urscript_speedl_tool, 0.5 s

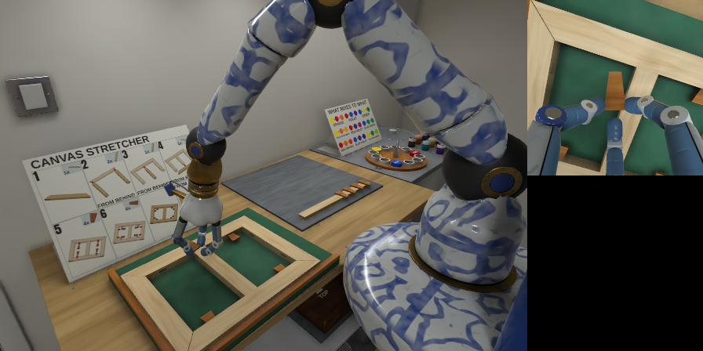R -153 439 578, -17 98 6, 85 11 51, 21, tips 0 -21 147, 18 10 147, -12 7 145. Base. Camera 1325, -1 42 91, 100 2 0

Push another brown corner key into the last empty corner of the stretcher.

speedl(in_tool([-0.043, -0.113, 0.061, -0.20, -0.21, 0.55]), a=5)
rq_move(244)
set_thumb([0.000, 0.000, 0.000])
set_index([0.000, 0.000, 0.000])
set_middle([0.000, 0.000, 0.000])
set_base([0.000, 0.000, 0.000])
